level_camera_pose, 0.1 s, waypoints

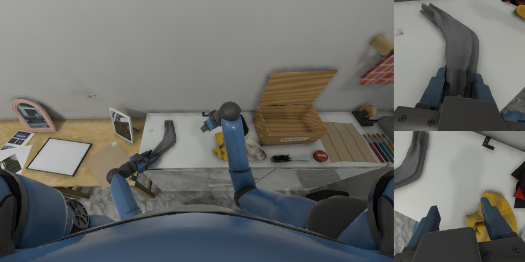R 64 623 421, -24 91 35, 82 0 57, 70. L -254 814 344, 57 47 67, 76 0 -65, 46. Base. Head 0 58. Camera 832, 0 85 53, 100 0 0
R516656355476591535582500557070 L437703336557547567576500435046 B500500500 E500500

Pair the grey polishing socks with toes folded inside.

L437703336557548567576500436037 E502500
